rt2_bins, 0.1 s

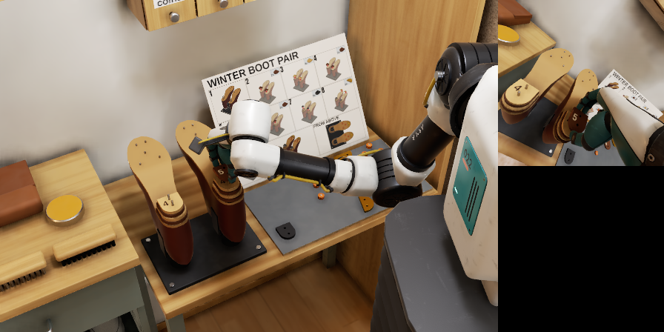R 404 -408 991, 0 0 -100, 41 -91 0, 43, tips 15 17 124, 23 76 125, 6 76 125, -10 41 61, -21 40 55. Base. Camera 368 581 1912, -1 -73 -68, -100 6 -4

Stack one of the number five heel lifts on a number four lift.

0 128 128 128 128 128 128 179 128 128 128 128 128 128 128 128 128 128 128 128 128 128 128 128 128 128
